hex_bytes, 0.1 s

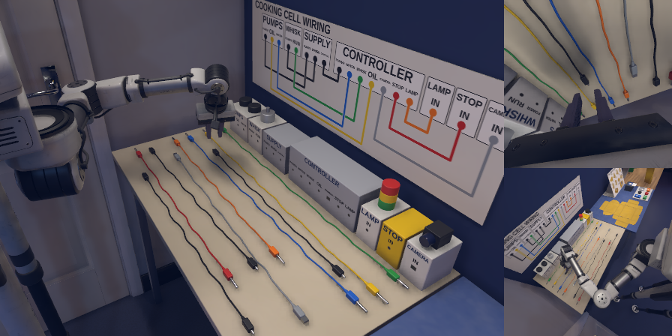R -120 622 1123, -11 94 34, -96 -2 -27, 24. Base. Camera 715, 0 56 83, 100 0 0

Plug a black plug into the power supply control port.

7EF7E88337E58097CAC7A800800800
